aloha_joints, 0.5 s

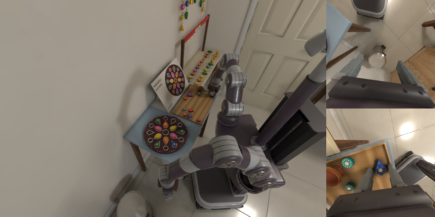R joints 94 31 39 83 0 26 -146, 35 -586 24, 0 0 -100, -79 62 0, 44. L joints 1 32 8 102 0 38 -1, 466 194 134, 0 0 -100, 0 100 0, 94. Torso joints 653. Base. Camera 455 405 1030, 2 -65 -76, -100 2 -5
[0.016, 0.559, 0.136, 1.786, -0.001, 0.661, -0.016, 1.00, 1.635, 0.543, 0.675, 1.457, 0.005, 0.461, -2.544, 0.47, 0.653, 0.000, 0.000, 0.000]

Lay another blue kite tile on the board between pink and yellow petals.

[0.016, 0.559, 0.136, 1.786, -0.001, 0.661, -0.015, 1.00, 1.635, 0.541, 0.676, 1.460, 0.002, 0.461, -2.542, 0.00, 0.653, 0.000, 0.000, 0.001]
